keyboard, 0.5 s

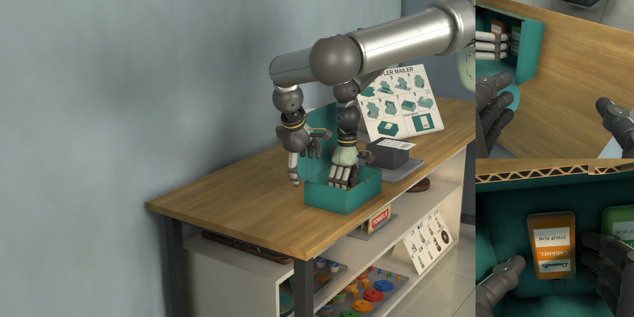R 311 702 1747, 0 100 0, -63 0 -77, 62, tips 0 -42 145, 23 37 146, 0 38 146, -23 37 146. L 155 546 1531, 20 91 37, -43 42 -80, 92, tips 0 56 145, 23 -54 147, 0 -54 147, -23 -55 147. Base. Camera 1473, -1 32 95, 100 4 0

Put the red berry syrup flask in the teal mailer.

R> a4 r56 s7 x3 index 0 -1 0 middle 0 -1 0 ring 0 1 0
